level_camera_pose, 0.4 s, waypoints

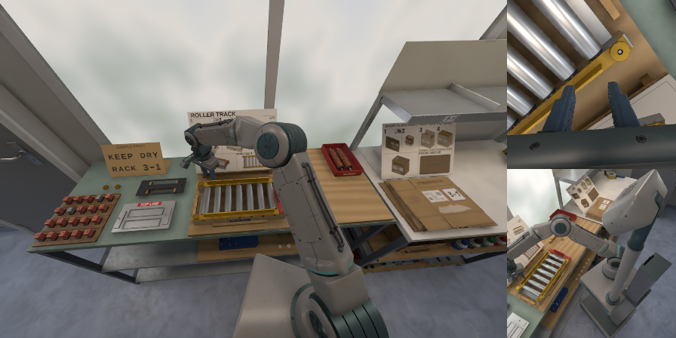R -202 595 498, 0 100 0, -85 0 52, 36. Base. Head 18 48. Camera 734, 0 74 67, 100 0 0
R450649374500600500415500552036 B500500500 E500500

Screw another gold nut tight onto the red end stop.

R487648378500600500404500528036
